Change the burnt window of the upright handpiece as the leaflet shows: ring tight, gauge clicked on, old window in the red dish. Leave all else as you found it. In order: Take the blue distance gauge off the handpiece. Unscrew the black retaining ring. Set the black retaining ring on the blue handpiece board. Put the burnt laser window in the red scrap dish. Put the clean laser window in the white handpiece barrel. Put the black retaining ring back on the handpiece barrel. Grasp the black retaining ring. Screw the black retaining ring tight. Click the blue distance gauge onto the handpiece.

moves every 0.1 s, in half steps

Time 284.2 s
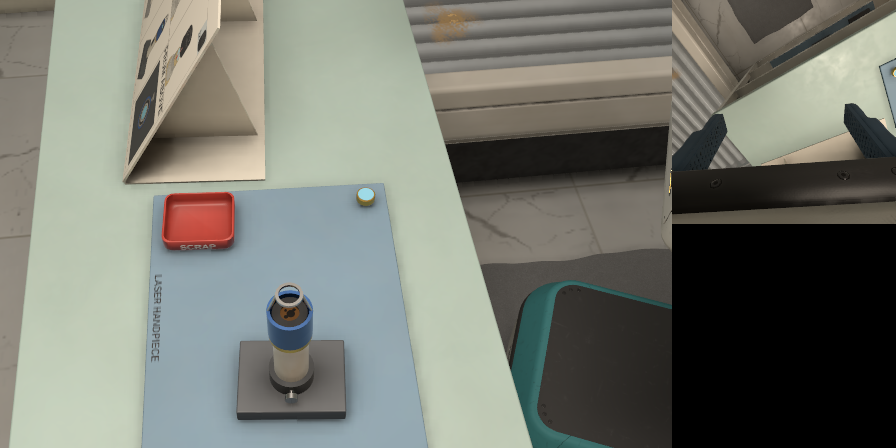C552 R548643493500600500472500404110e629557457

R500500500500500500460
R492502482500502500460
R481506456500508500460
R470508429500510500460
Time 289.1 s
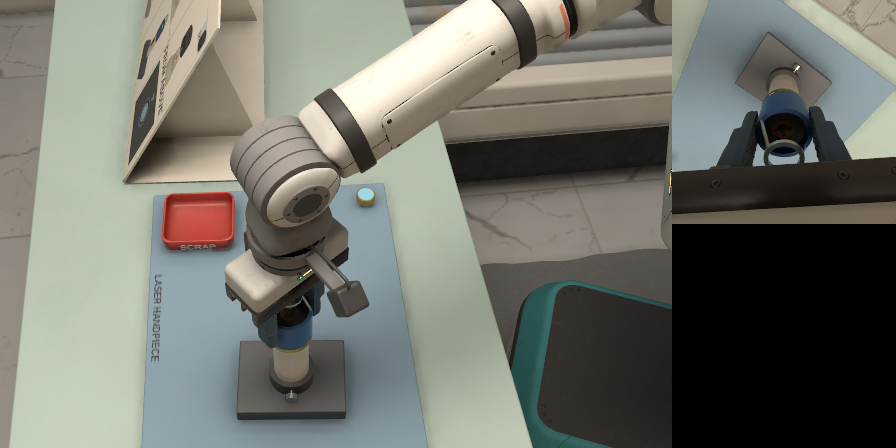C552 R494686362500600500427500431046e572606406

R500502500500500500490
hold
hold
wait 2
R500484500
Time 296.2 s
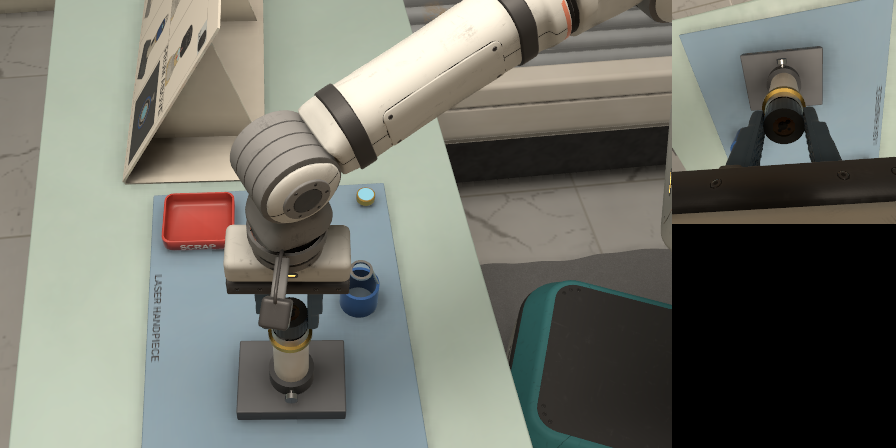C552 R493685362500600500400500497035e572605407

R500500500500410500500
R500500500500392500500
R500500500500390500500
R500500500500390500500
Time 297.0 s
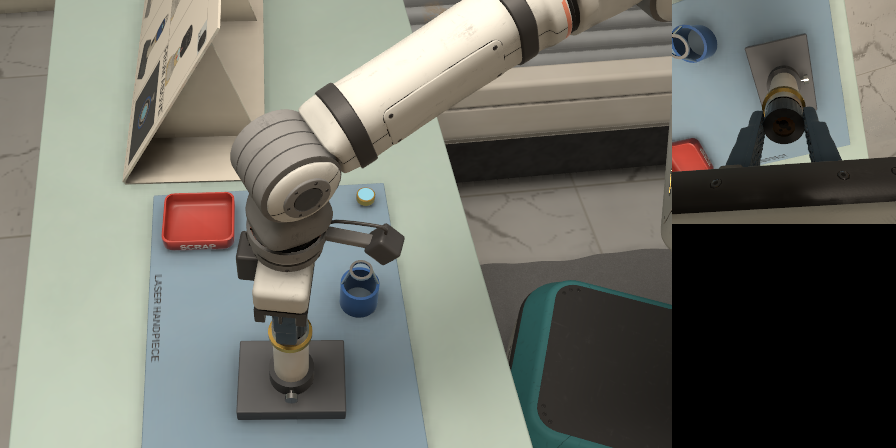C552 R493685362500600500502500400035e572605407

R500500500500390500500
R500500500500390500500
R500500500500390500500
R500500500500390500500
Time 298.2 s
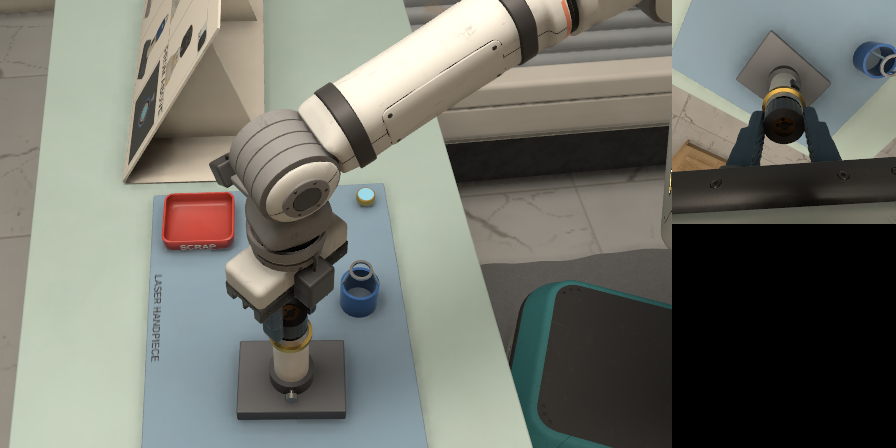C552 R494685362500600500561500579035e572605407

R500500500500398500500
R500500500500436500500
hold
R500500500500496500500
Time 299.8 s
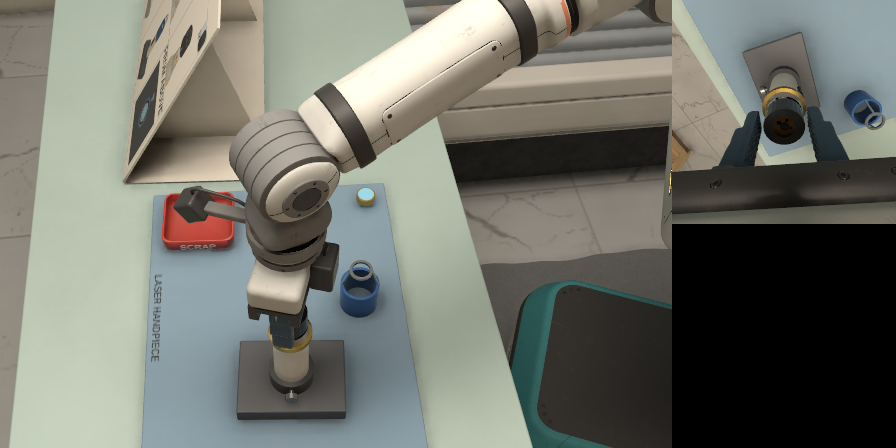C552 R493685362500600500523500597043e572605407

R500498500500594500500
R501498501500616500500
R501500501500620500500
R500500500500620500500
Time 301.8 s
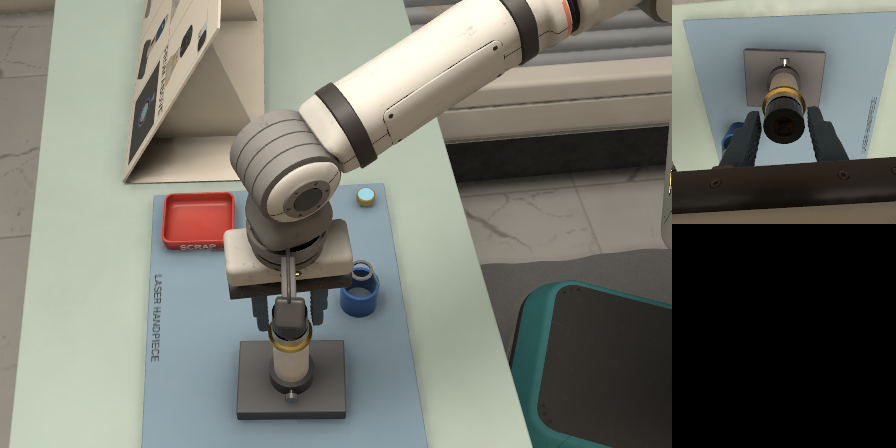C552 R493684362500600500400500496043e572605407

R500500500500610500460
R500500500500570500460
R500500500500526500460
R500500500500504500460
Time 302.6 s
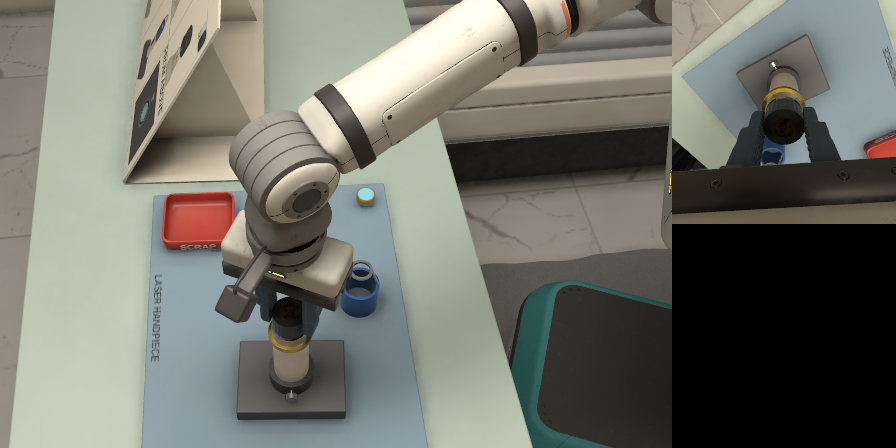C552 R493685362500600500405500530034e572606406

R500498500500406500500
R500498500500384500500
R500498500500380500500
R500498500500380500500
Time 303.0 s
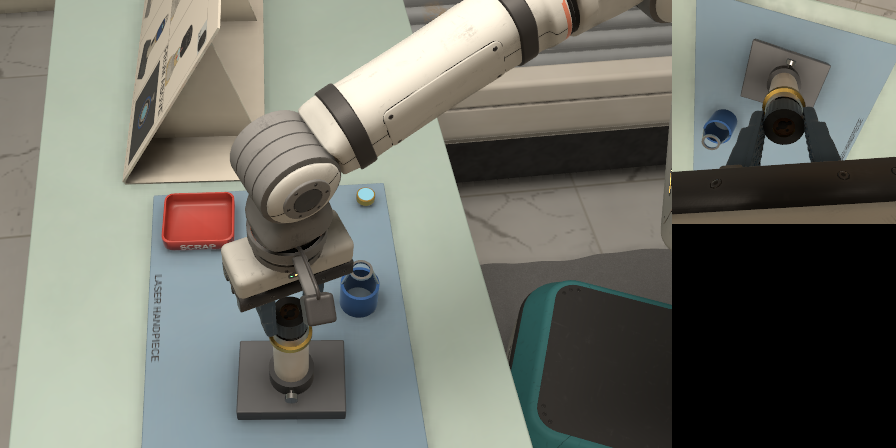C552 R493685362500600500414500448034e572605406

R500498500500382500500
R500498500500382500500
R500498500500380500500
R500498500500380500500
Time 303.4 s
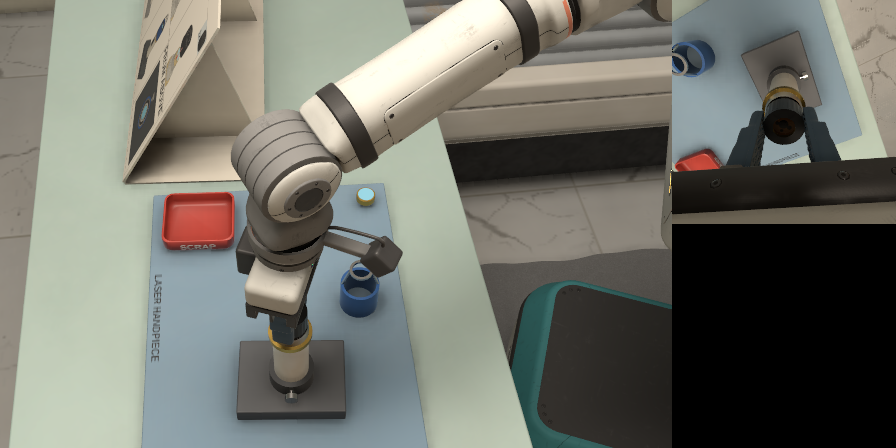C552 R493685362500600500487500401034e572605407

R500498500500380500500
R500498500500380500500
R500498500500382500500
R500498500501382499500
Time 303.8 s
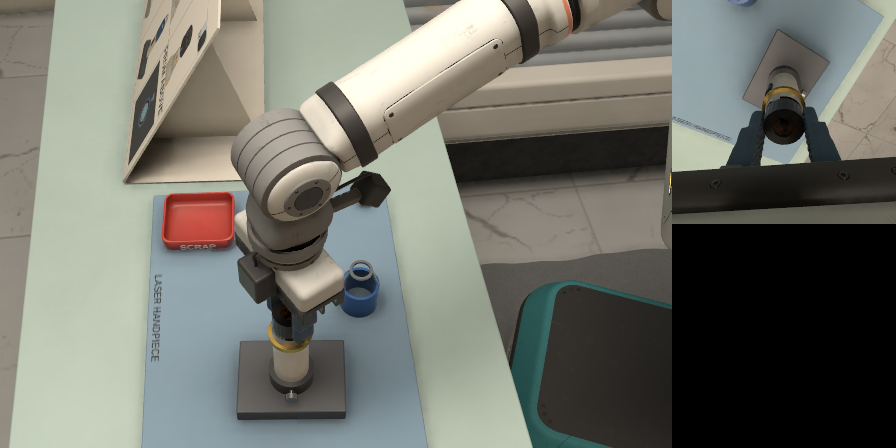C552 R493685362500600500569500427034e572605407

R500498500501380499500
R500498500500380500500
R500498500500380500500
R500498500500380500500
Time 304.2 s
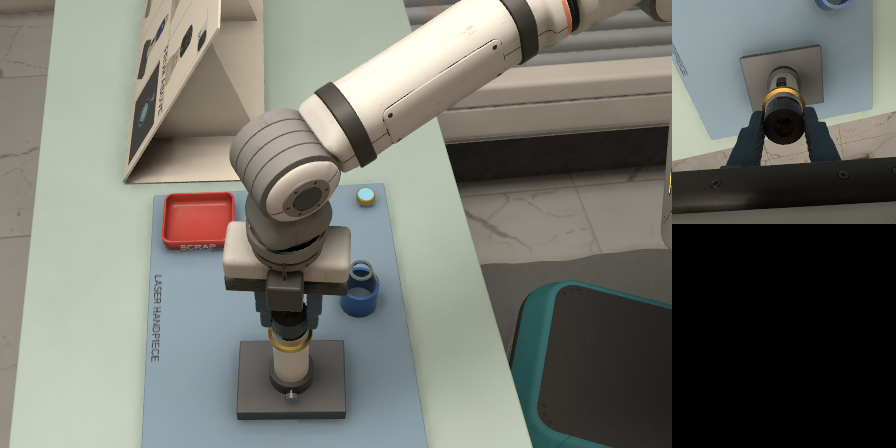C552 R493684362500600500600500508034e572605407

R500498500500380500500
R500498500500380500500
R500498500500382500500
R500498500500382500500
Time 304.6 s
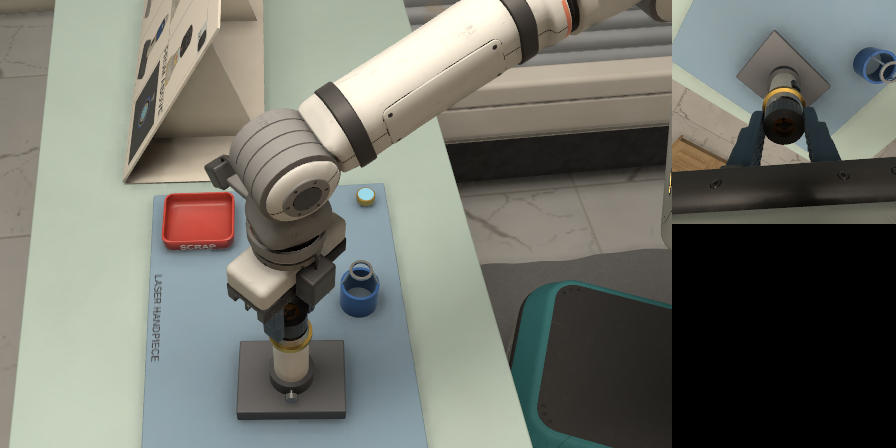C552 R493684362500600500556500583034e572605407

R500498500500388500500
R500498500500430500500
R500498500500474500500
hold
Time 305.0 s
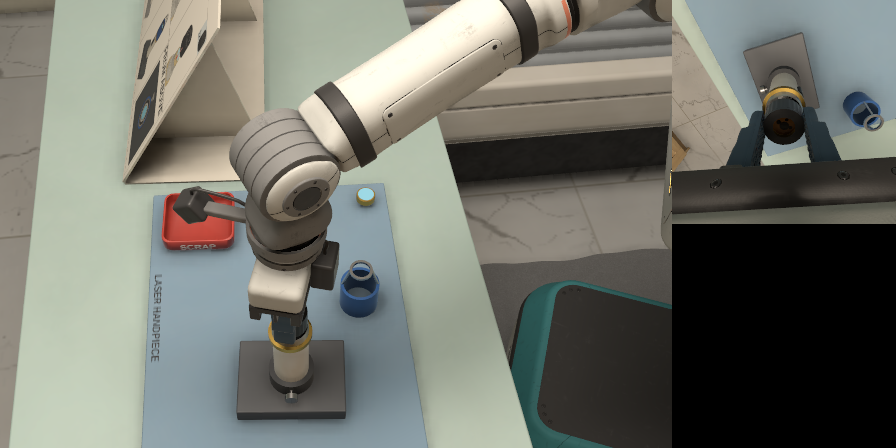C552 R493684362500600500516500599034e572605407

hold
R500498500500502500510
R500498500500502500509
R500498500500500500500
hold
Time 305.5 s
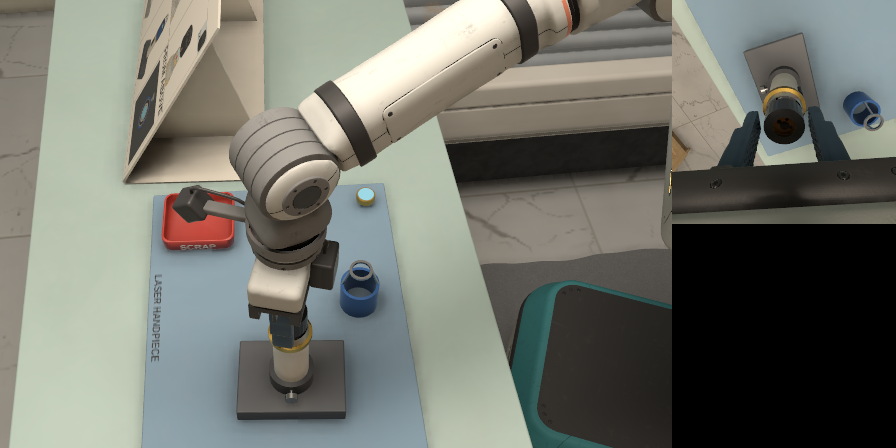C552 R493684362500600500517500599044e572605407

R501502501500508500500
R501502501500550500500
R500500500500594500500
R501498499500614500500
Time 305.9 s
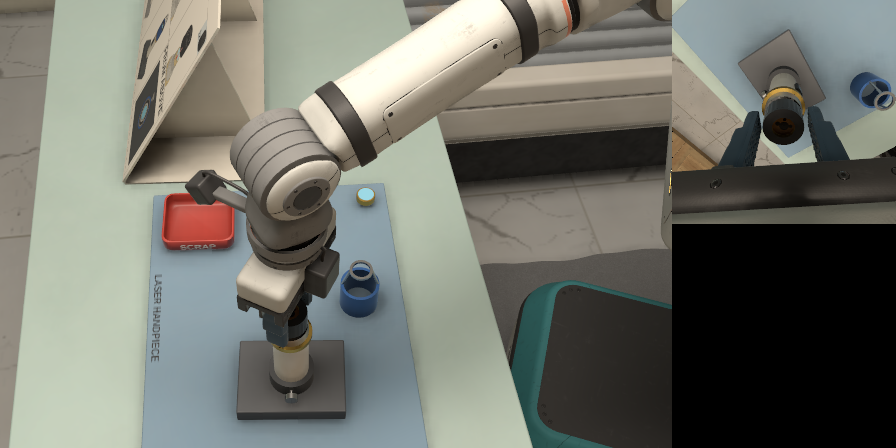C552 R493684362500600500551500586043e572605407

R501500499500618500500
R500500500500620500500
R500500500500620500500
R500498500500620500500
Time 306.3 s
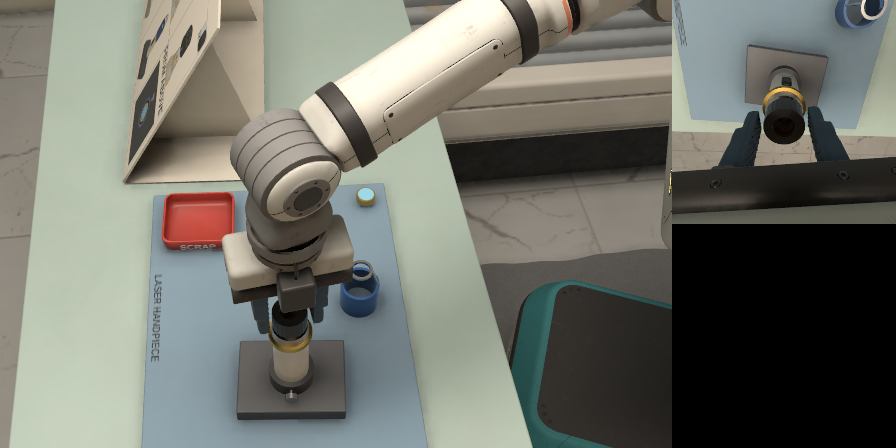C552 R493684362500600500599500515043e572605407

R501498501500620500500
R501500501500620500500
R500500500500618500500
R500500500500618500500
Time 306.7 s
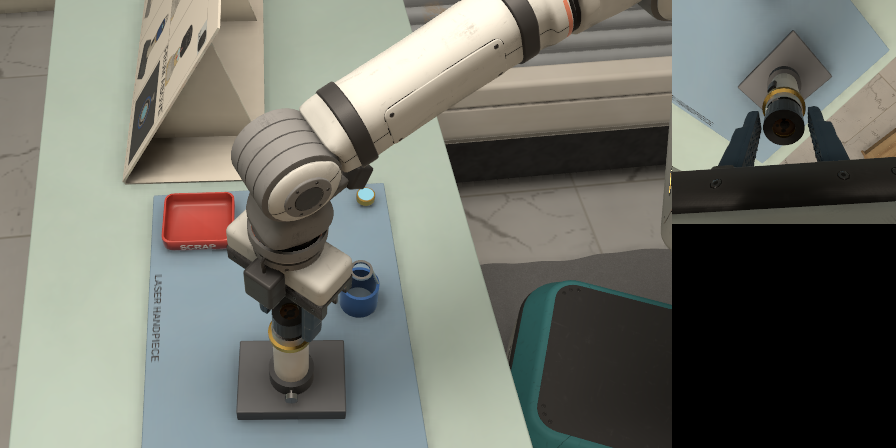C552 R494684362500600500573500432043e572605407

R500500500500620500500
R500498500500620500500
R500498500500620500500
R500500500500618500500
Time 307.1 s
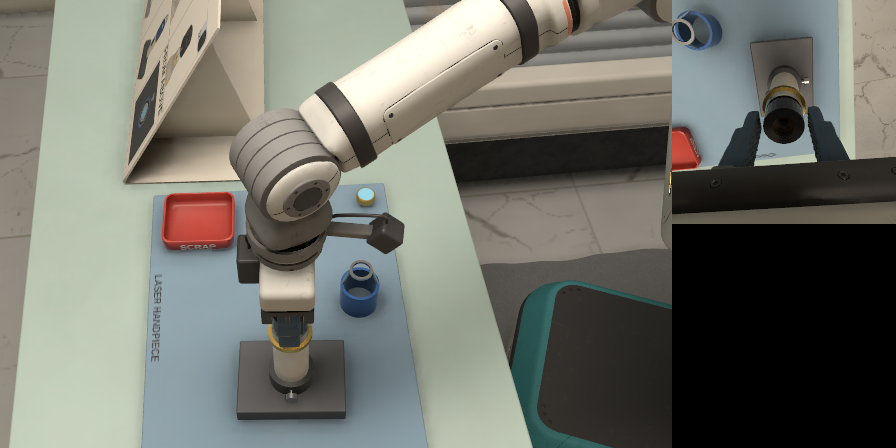C552 R493684362500600500493500400043e572605406

R500500500499618501500
R500500500499620501500
R501500501500620500500
R500500500500620500500
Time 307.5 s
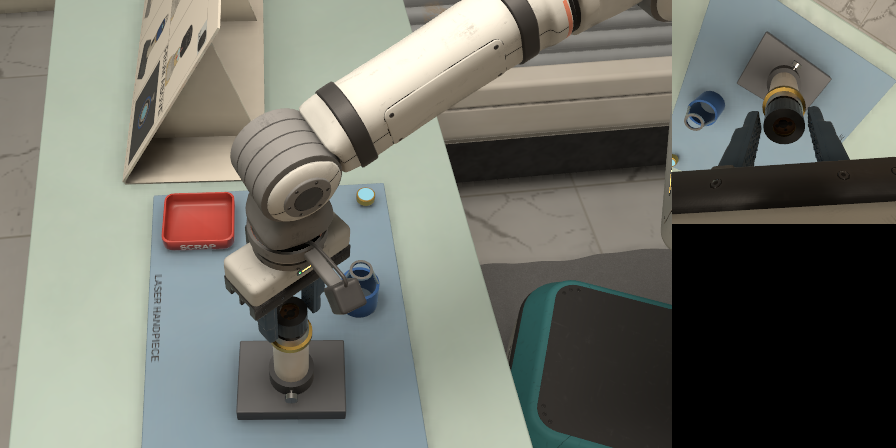C552 R494684362500600500418500443043e572605407

R500500500500620500500
R501498499500618500500
R500498500499610501460
R500500500499570501460
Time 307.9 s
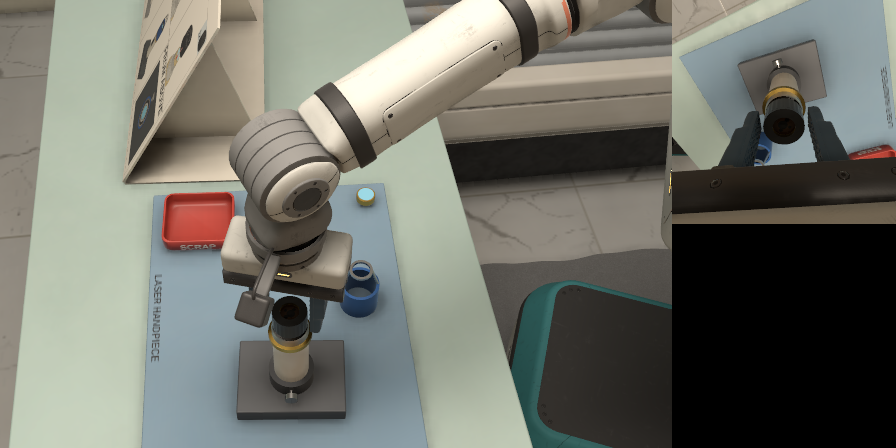C552 R493684362500600500404500526041e572605407

R501500501500526500460
hold
R500500500500492500500
R500500500500450500500
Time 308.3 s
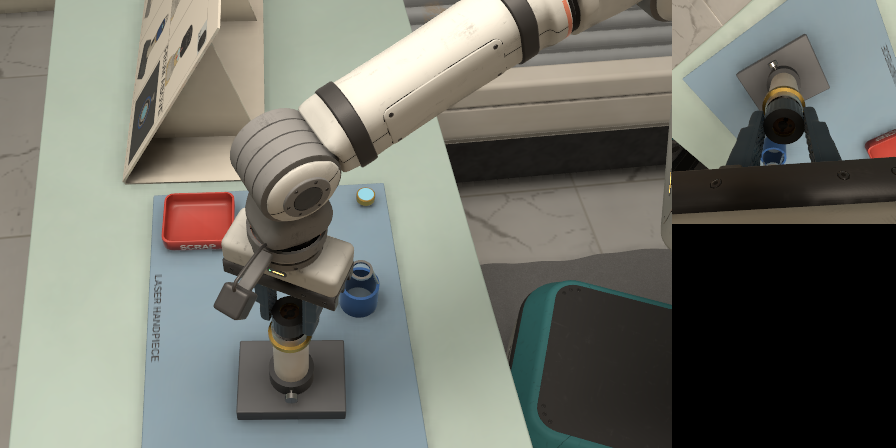C552 R493684362500600500406500535035e572605407

R500500500500404500500
R500500500500384500500
R500500500500382500500
R500500500500380500500
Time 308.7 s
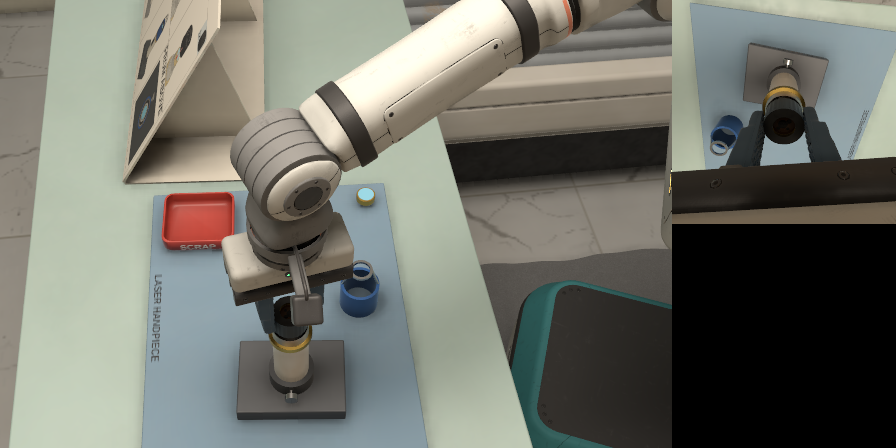C552 R493684362500600500409500459035e572605407

R500500500500380500500
R500500500500380500500
R500500500500380500500
R500500500500382500500
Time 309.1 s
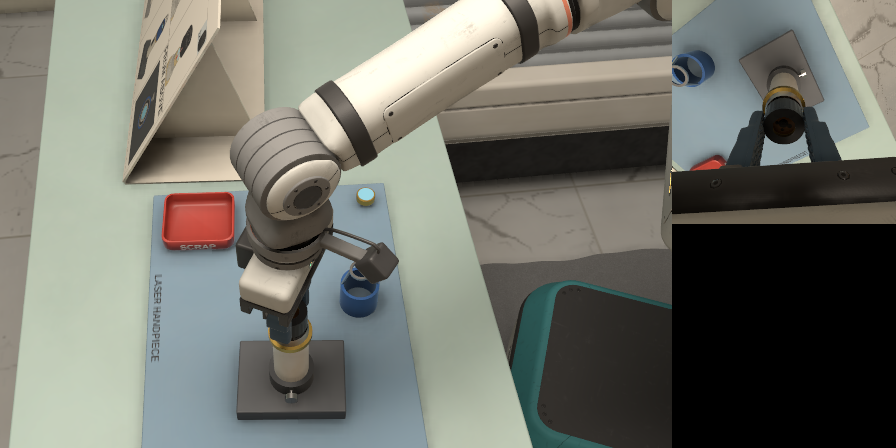C552 R493684362500600500476500403035e572605407

R500500500500382500500
R500500500500380500500
R500500500501380501500
R500500500501380501500
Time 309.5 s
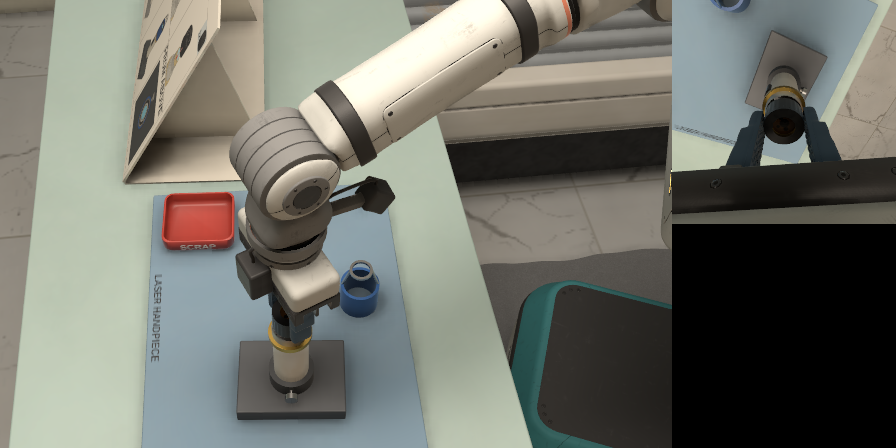C552 R493684362500600500560500420035e572605407

R500500500500380500500
R500500500500380500500
R500500500501382501500
R500500500501382501500
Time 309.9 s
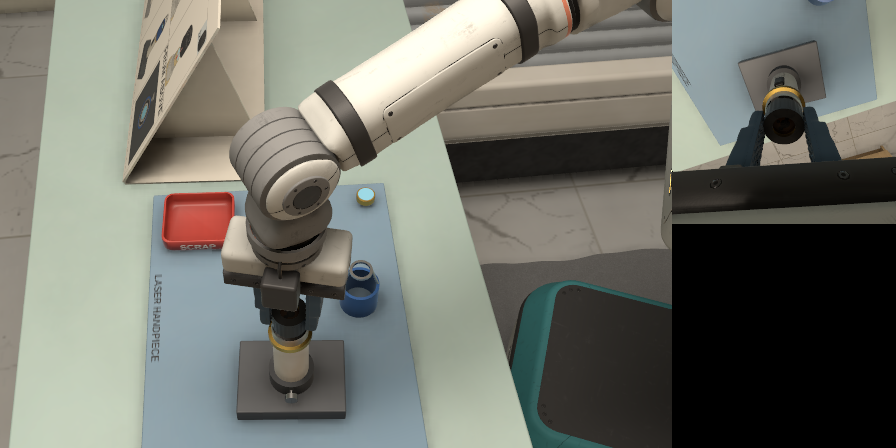C552 R493684362500600500600500497035e572605407

R500500500500380500500
R500500500500380500500
R500500500500380500500
R500500500500380500500
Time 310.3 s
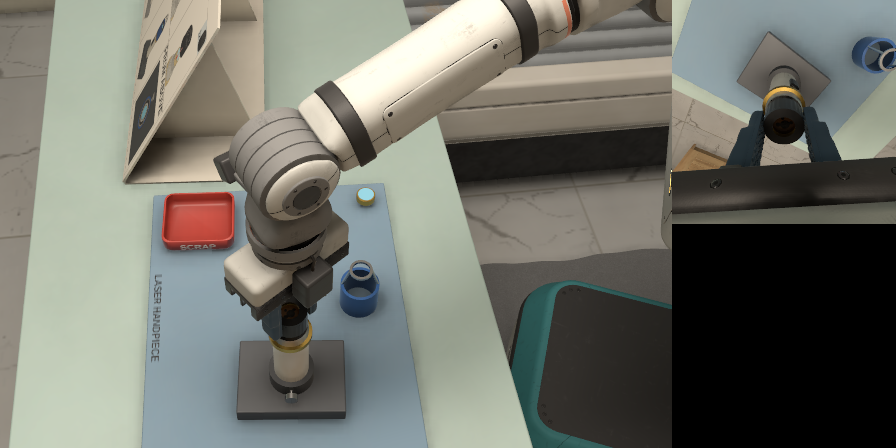C552 R493684362500600500565500576035e572605407

R500500500500388500500
R500500500500430500500
hold
R500500500500496500500
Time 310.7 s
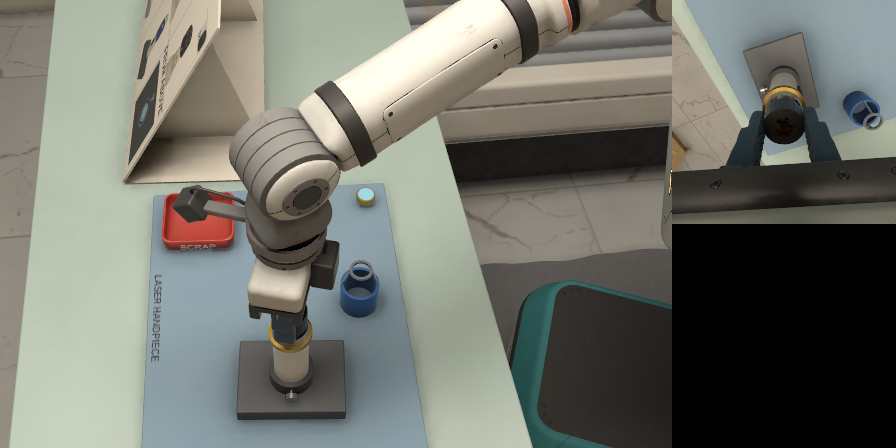C552 R493684362500600500517500599035e572605407

hold
hold
R500500500500500500510
R500500500500500500508
hold
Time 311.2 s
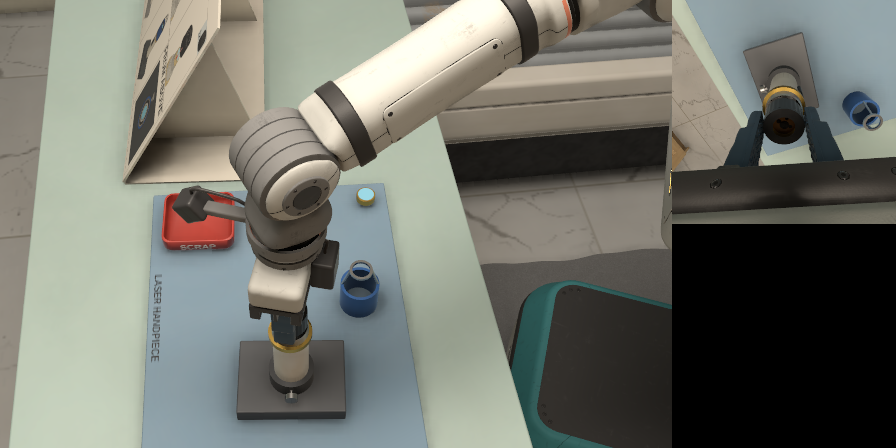C552 R493684362500600500516500599042e572605407

hold
R501498501500510500500
R501500501500550500500
R500500500500594500500
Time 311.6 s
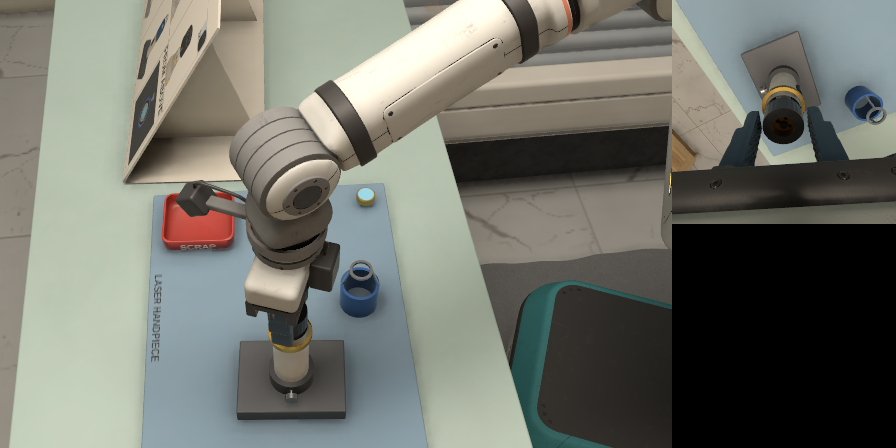C552 R494684362500600500532500595043e572605407

R500500500500614500500
R500498500500618500500
R500498500500620500500
R500500500500620500500
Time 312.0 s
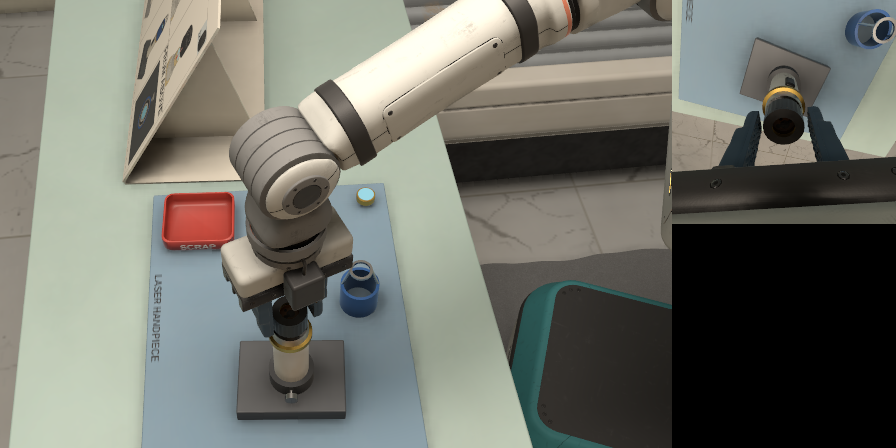C552 R493684362500600500593500536043e572605407

R500500500500620500500
R501500499500620500500
R501498499500620500500
R500500500500618500500
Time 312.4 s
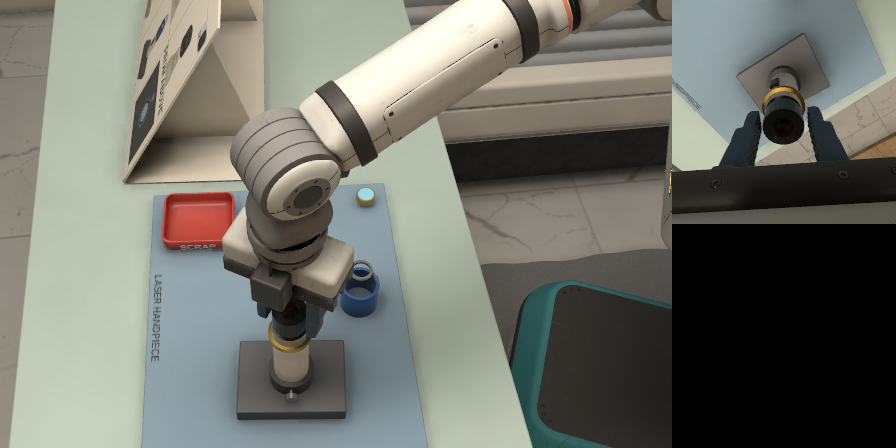C552 R494684362500600500586500450043e572605407

R500500500500618500500
R501500501500620500500
R500498500500620500500
R500498500500620500500
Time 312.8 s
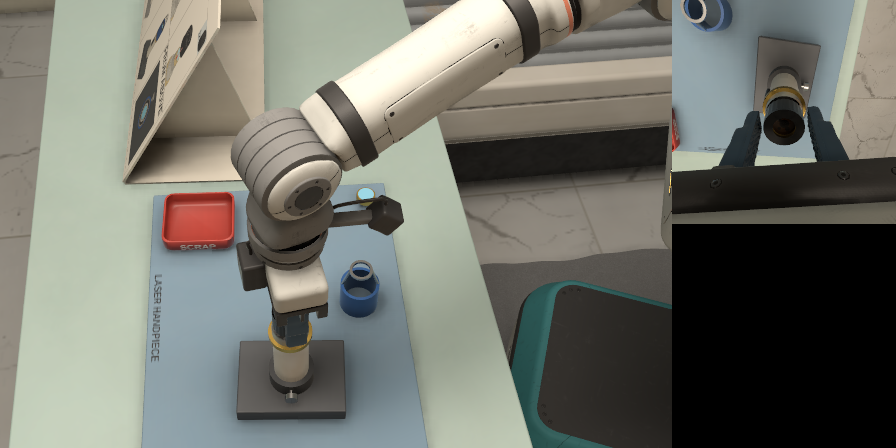C552 R494684362500600500515500401043e572605407

R500500500500618500500
R500500500500618500500
R500500500500620500500
R501500501500620500500
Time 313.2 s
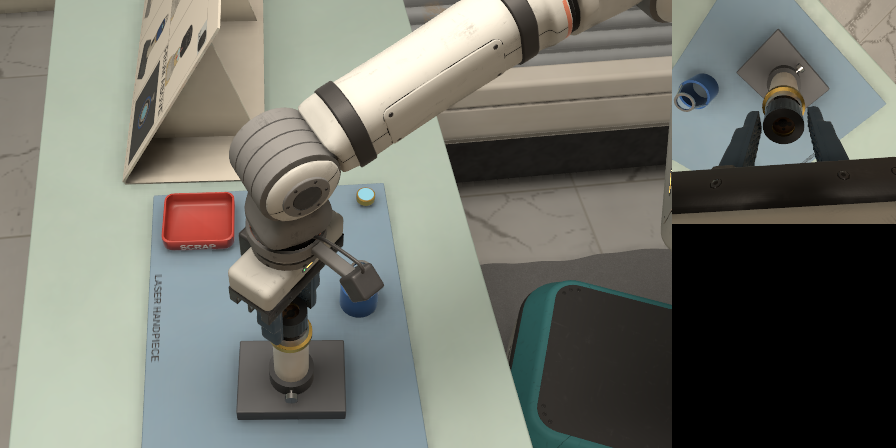C552 R493684362500600500432500426043e572605406

R501500501500620500500
R500500500499620501500
R500500500499618501500
R500498500500610500460
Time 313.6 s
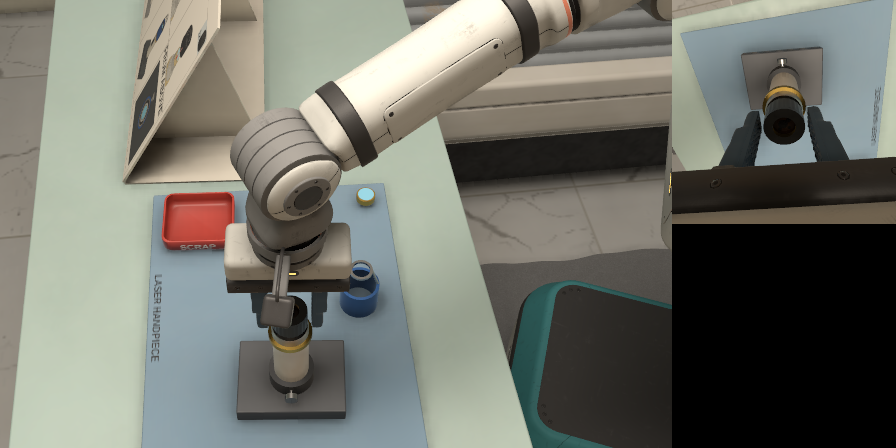C552 R494684362500600500400500507043e572605407

R500498500500570500460
R500500500500526500460
R500500500500504500465
R500500500500490500500
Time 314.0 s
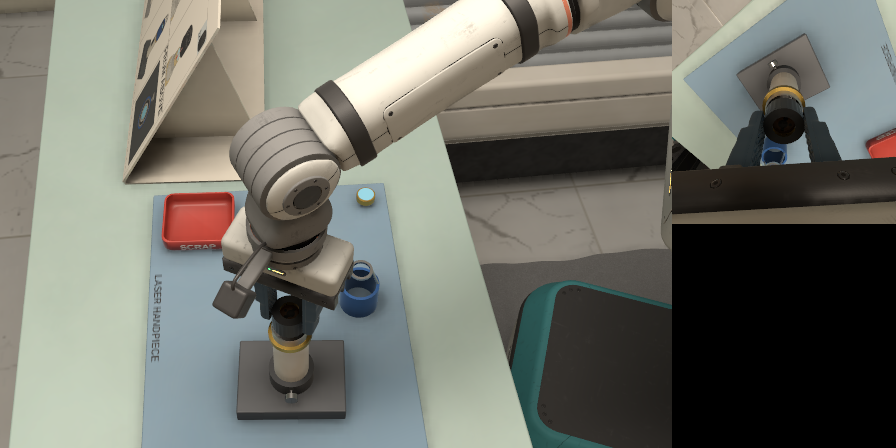C552 R493684362500600500407500537035e572605407

R500500500500450500500
R500500500500406500500
R500498500500384500500
R500498500500380500500
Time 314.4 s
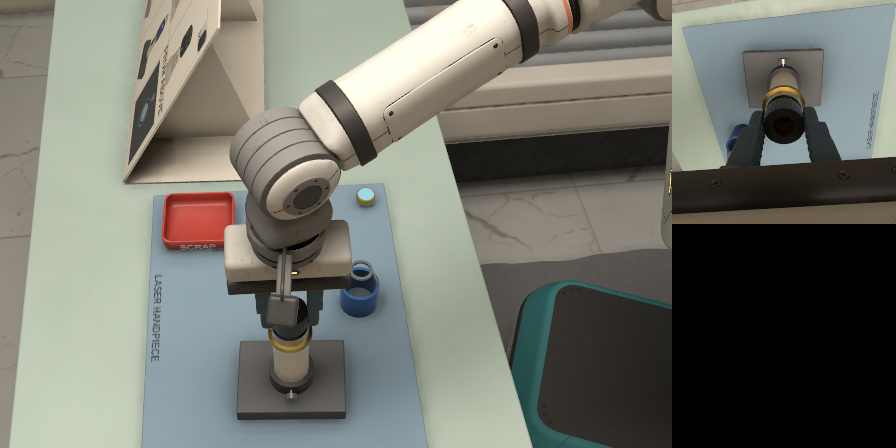C552 R493684362500600500402500480035e572605407

R500498500500380500500
R500498500500382500500
R501498499500382500500
R501498499500380500500
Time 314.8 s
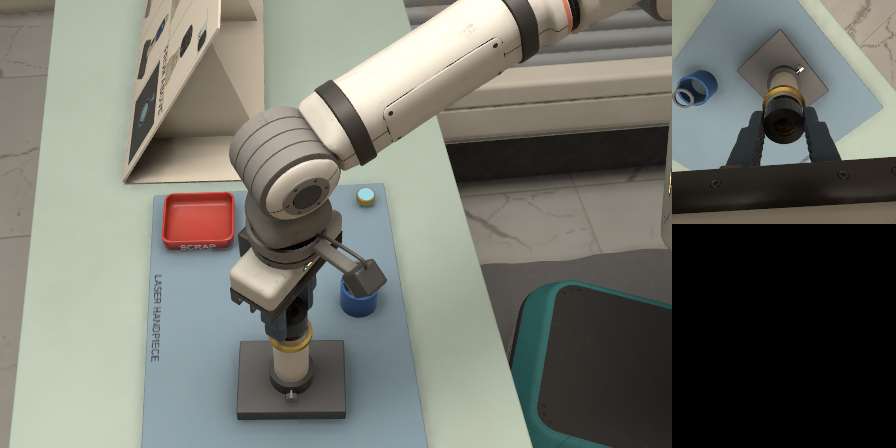C552 R493684362500600500454500411035e572605407

R500496500500380500500
R501496501500380500500
R501496501500380500500
R501496501500380500500
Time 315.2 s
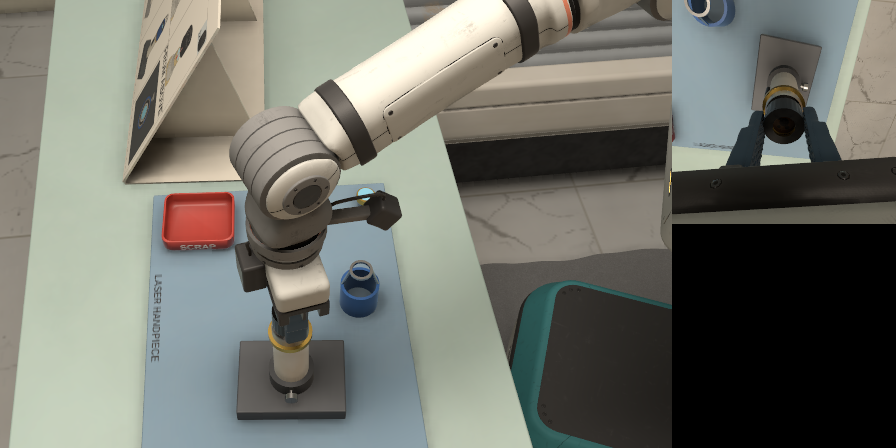C552 R493684362500600500541500409035e572605407

R501496501500382500500
R501496501500382500500
R501496501500380500500
R501494501500380500500
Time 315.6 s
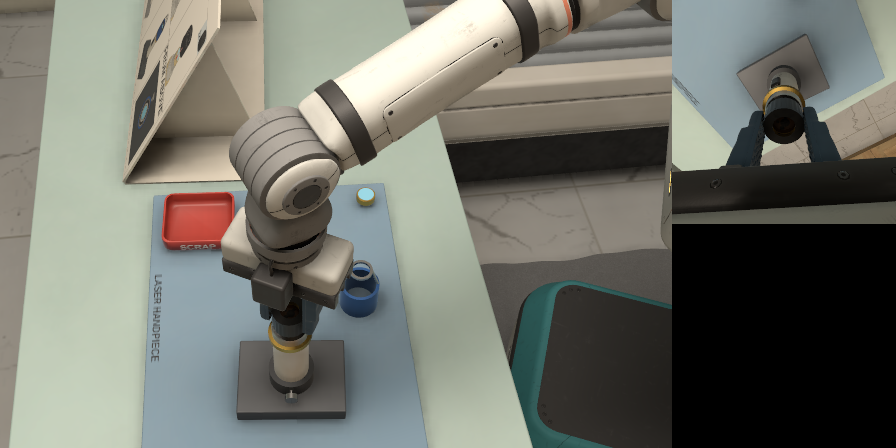C552 R493684362500600500597500475035e572605407

R501494501500380500500
R501494501500380500500
R500494500500380500500
R500494500500382500500
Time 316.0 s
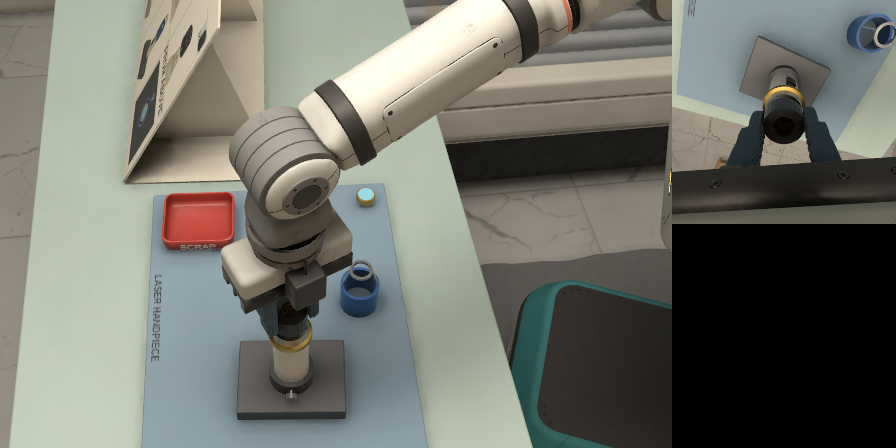C552 R494684362500600500580500560035e572605407

R500494500500382500500
R500494500500388500500
R501494501500430500500
R501500501500474500500
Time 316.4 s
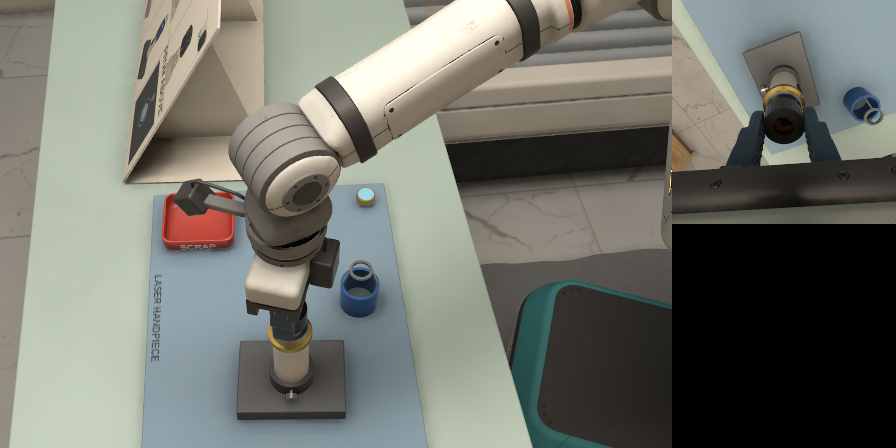C552 R493683362500600500519500598035e572605407

hold
hold
R500484500
R499466504
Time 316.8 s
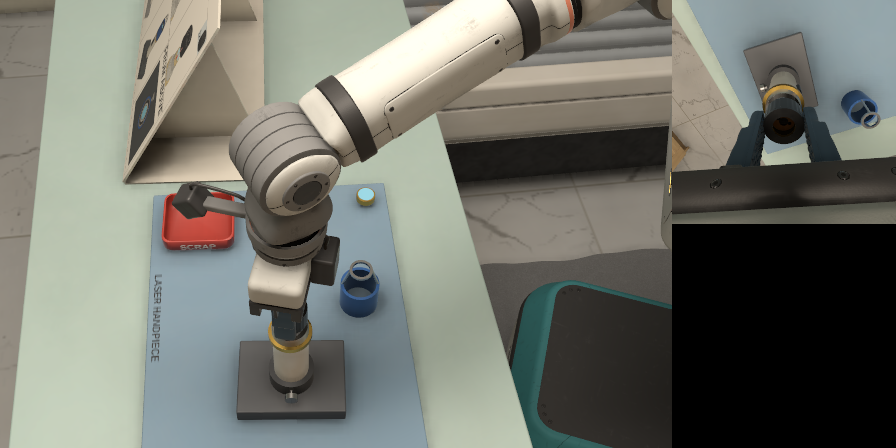C552 R493682362500600500516500599035e572604407

R493454523
R485458546
R478498566
R474544574
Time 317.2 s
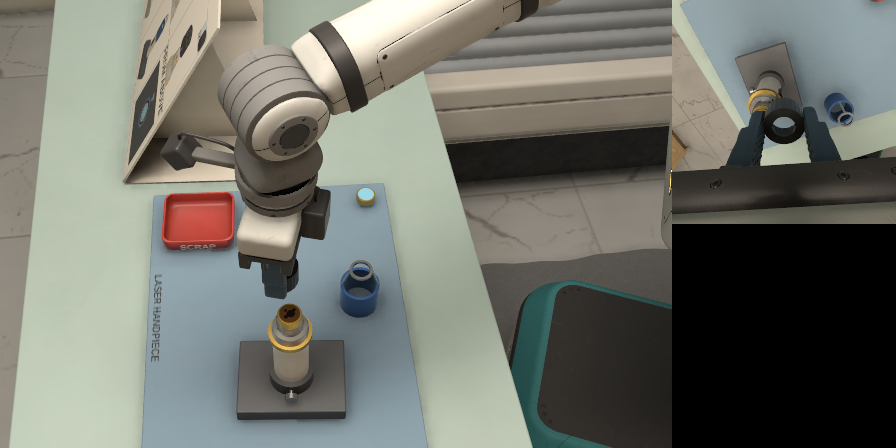C552 R491675371500600500517500599035e572601412

R474570574
R477578568
R481582563
R482586556
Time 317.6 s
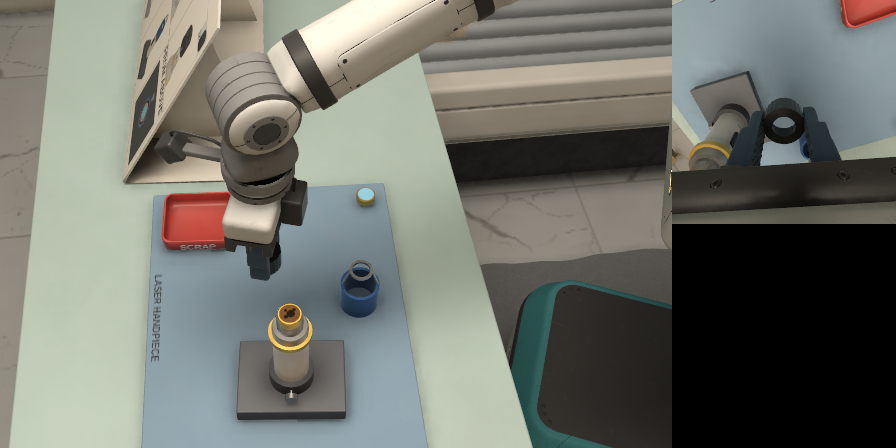C552 R485692386500600500517500599035e567605418

R485580546
R490572534
R495552520
R498536509
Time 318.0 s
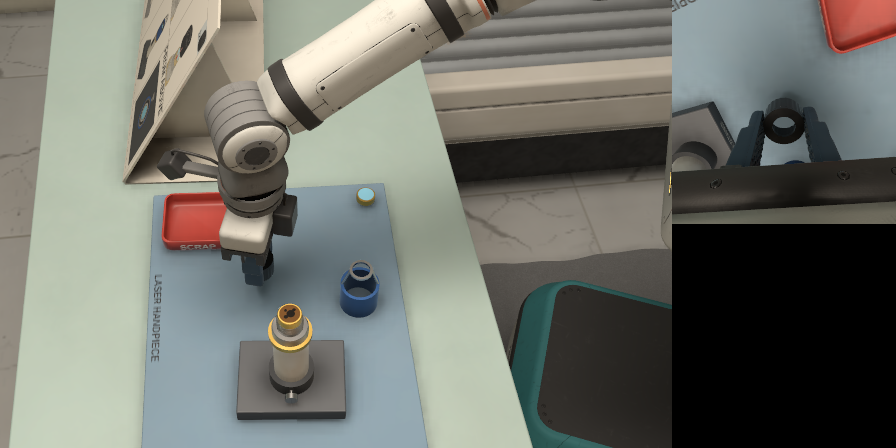C552 R483708393500600500517500599035e562611421

R497516503
R499504501
hold
hold
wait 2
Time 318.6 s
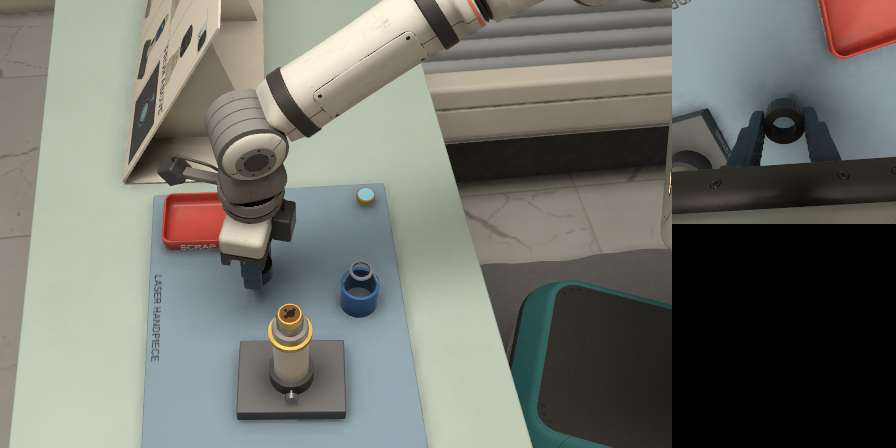C552 R482710394500600500517500599035e562612421

R503514500
R503528500
R500534500
R500528500
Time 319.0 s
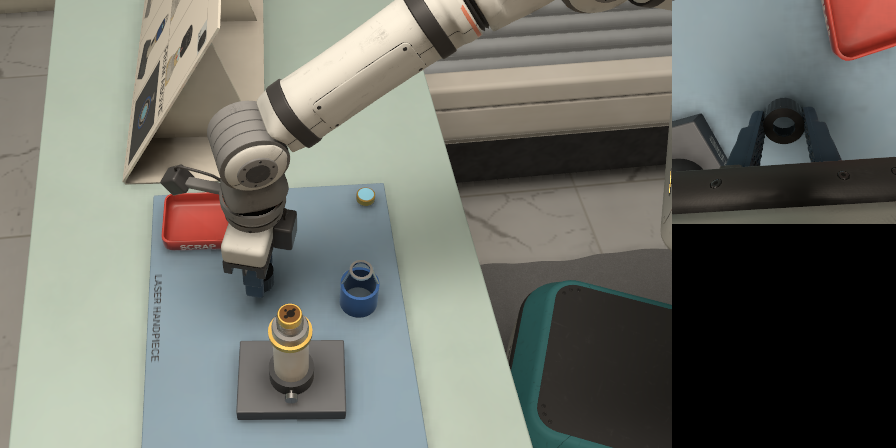C552 R482715394500600500517500599035e561615420

R500520500
R500512500500500500515
hold
hold
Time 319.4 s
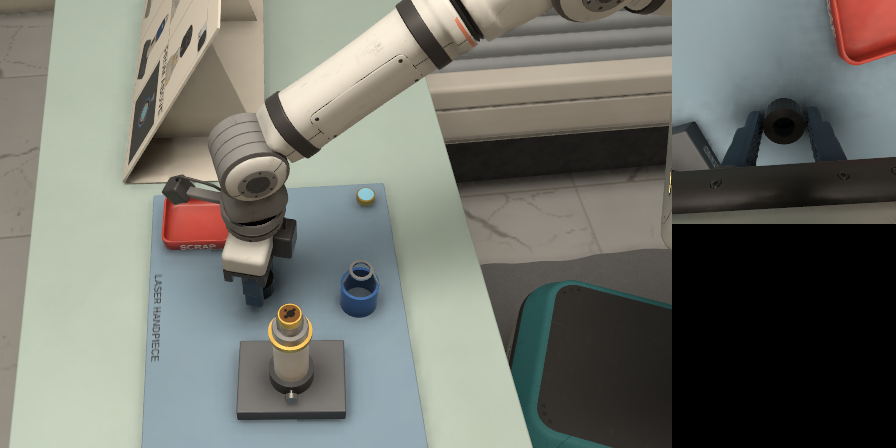C552 R482718394500600500517500599045e560616420

hold
hold
hold
R500474500
R501444499500500500492
